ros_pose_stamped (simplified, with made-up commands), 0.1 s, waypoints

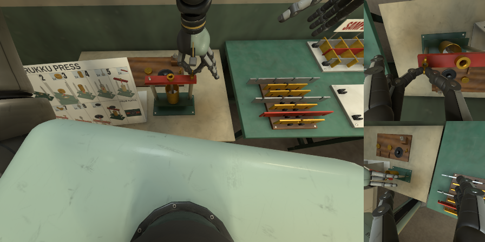R 515 -254 1145, 15 38 -91, 42 -86 -29, 126, tips 0 -75 145, 23 74 147, 0 74 147, -23 74 147. L 440 18 1002, 1 -7 -100, -3 100 -7, 0, tips 0 9 145, 23 -87 141, 0 -7 147, -23 -78 146. Base. Head 9 69. Camera 109 7 1347, 35 5 -93, 15 -99 0
right_pose: {position: {x: 0.5150, y: -0.2542, z: 1.1450}, orientation: {x: -0.957, y: -0.200, z: -0.117, w: 0.177}}
right_gripper: {position: 0.1261}
right_thumb: {thumb_x: 0.0000, thumb_y: -0.0753, thumb_z: 0.1451}
right_index: {index_x: 0.0230, index_y: 0.0737, index_z: 0.1467}
right_middle: {middle_x: 0.0000, middle_y: 0.0737, middle_z: 0.1467}
right_ring: {ring_x: -0.0230, ring_y: 0.0737, ring_z: 0.1467}
left_pose: {position: {x: 0.4404, y: 0.0180, z: 1.0016}, orientation: {x: -0.017, y: 0.999, z: -0.034, w: 0.003}}
left_gripper: {position: 0.0000}
left_thumb: {thumb_x: 0.0000, thumb_y: 0.0089, thumb_z: 0.1448}
left_index: {index_x: 0.0230, index_y: -0.0868, index_z: 0.1414}
left_middle: {middle_x: 0.0000, middle_y: -0.0073, middle_z: 0.1466}
left_ring: {ring_x: -0.0230, ring_y: -0.0778, ring_z: 0.1455}
base: {forward: 0.0000, left: 0.0000, turn_left: 0.000}
head: {pan: 0.149, tilt: 1.202}

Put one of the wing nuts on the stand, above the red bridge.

right_pose: {position: {x: 0.5158, y: -0.2533, z: 1.1446}, orientation: {x: -0.957, y: -0.200, z: -0.117, w: 0.176}}
left_pose: {position: {x: 0.4406, y: 0.0161, z: 1.0016}, orientation: {x: 0.049, y: 0.998, z: -0.030, w: 0.000}}
left_gripper: {position: 0.0003}
left_thumb: {thumb_x: 0.0000, thumb_y: -0.0019, thumb_z: 0.1400}
left_index: {index_x: 0.0230, index_y: -0.0876, index_z: 0.1409}
left_middle: {middle_x: 0.0000, middle_y: 0.0106, middle_z: 0.1376}
left_ring: {ring_x: -0.0230, ring_y: -0.0784, ring_z: 0.1447}
base: {forward: -0.0001, left: -0.0002, turn_left: 0.000}
